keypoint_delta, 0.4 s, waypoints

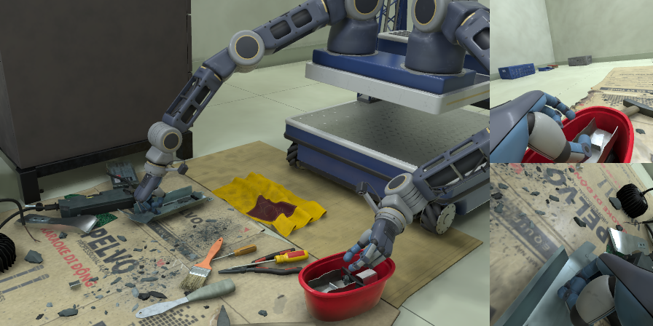R -229 686 1178, 26 96 13, -78 29 -55, 0, tips 18 37 68, 16 31 100, 5 37 63, -8 33 55. L 228 586 824, -72 67 -19, -1 26 97, 19, tips 15 -18 99, 13 -62 102, 6 -37 55, -8 -36 47. Camera 697, 1 41 91, 100 -2 0

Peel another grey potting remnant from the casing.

R502503501499500500499500500t501501501i498509504m500500500r500500500 L500500500499510538501490462t498528504i500474502m500501507r500502508
